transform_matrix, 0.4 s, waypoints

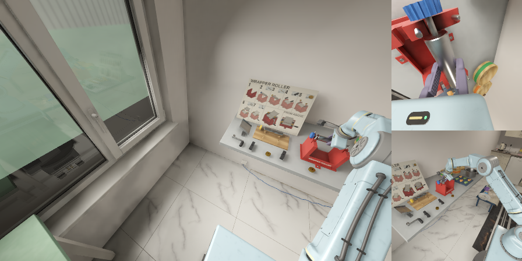R 785 -155 135, 50 0 -87, 87 -1 50, 30. Base. Camera 12 226 627, 64 37 -67, 50 -87 0
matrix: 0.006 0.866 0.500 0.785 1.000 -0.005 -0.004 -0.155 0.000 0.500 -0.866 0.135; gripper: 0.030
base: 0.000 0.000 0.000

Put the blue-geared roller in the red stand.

matrix: 0.006 0.866 0.500 0.786 1.000 -0.004 -0.004 -0.155 -0.001 0.500 -0.866 0.125; gripper: 0.000
